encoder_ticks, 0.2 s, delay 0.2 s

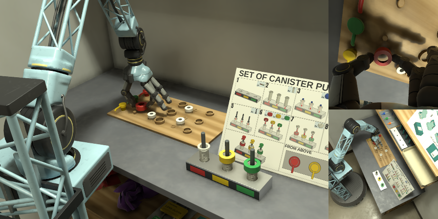R joints 1 34 5 112 -6 35 95, 667 28 899, -1 -1 -100, 6 -100 1, 42, tips 0 -34 175, 30 110 168, 0 30 177, -30 110 168. Torso joints 503. Camera -602 -660 1637, 80 37 -48, 37 -92 -10
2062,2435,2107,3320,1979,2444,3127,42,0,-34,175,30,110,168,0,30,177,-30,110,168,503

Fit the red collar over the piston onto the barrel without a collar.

2150,2343,2140,3405,1966,2450,3026,27,0,-23,173,30,99,175,0,14,172,-30,98,175,503
